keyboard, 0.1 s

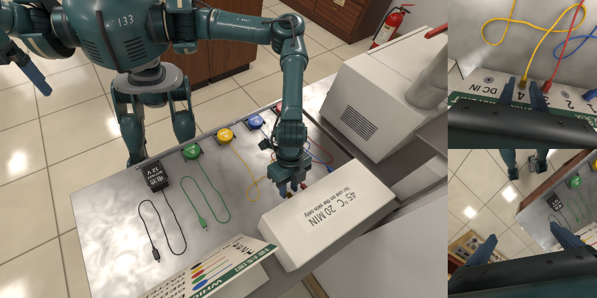R -431 313 359, 0 100 0, 100 0 6, 110. L 181 614 267, 15 96 -25, 87 -1 50, 30. Base. Camera 680, -1 83 56, 100 1 0

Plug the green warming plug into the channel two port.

L> a17 r6 s3
